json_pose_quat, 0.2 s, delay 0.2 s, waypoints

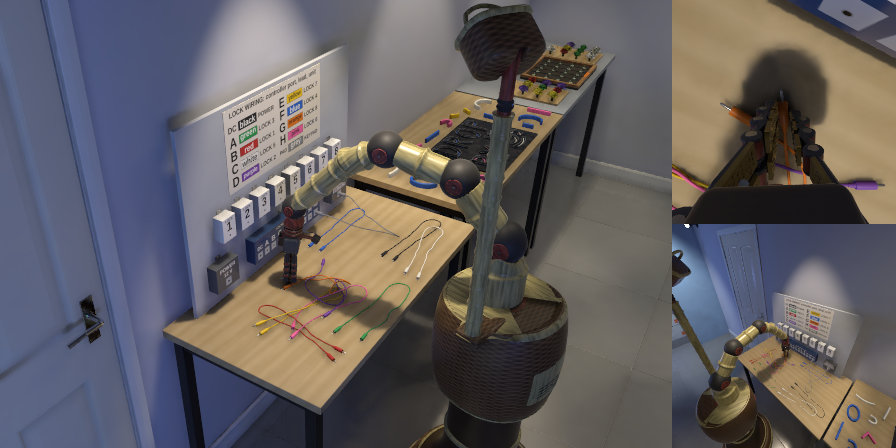R 685 271 23, 5 5 -100, 68 -74 0, 14. Base. Camera -832 1452 1453, 62 -57 -54, -67 -74 1
{"arm": {"position": [0.685, 0.271, 0.023], "rotation": [0.012, -0.931, -0.364, -0.034], "gripper": 0.014}, "base": [0.000, 0.000, 0.000]}

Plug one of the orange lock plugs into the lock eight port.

{"arm": {"position": [0.684, 0.270, 0.020], "rotation": [0.011, -0.932, -0.360, -0.030]}}
